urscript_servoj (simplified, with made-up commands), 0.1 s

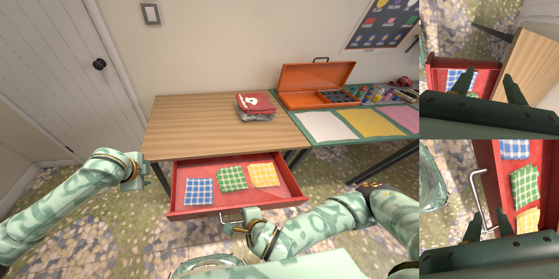R joints 45 44 -104 138 37 -114 49, 264 -154 770, 45 0 -89, 89 -1 45, 29. L joints 37 42 -46 130 72 -117 8, 436 183 880, 42 -7 -90, 91 1 42, 59. Torso joints 312. Base. Head -8 48. Camera 154 -11 1346, 66 -9 -74, -14 -99 0
right: servoj([0.7777, 0.7704, -1.8236, 2.4116, 0.6439, -1.9923, 0.8490])
right: rq_move(187)
left: servoj([0.6392, 0.7313, -0.8057, 2.2703, 1.2532, -2.0354, 0.1413])
left: rq_move(119)
set_torso([0.312])
set_base([0.000, 0.000, 0.0000])
set_head([-0.1386, 0.8365])

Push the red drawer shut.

right: servoj([0.7424, 0.7612, -1.8613, 2.3628, 0.5617, -1.9450, 0.8511])
left: servoj([0.6275, 0.7620, -0.7899, 2.2934, 1.2543, -2.0184, 0.1322])
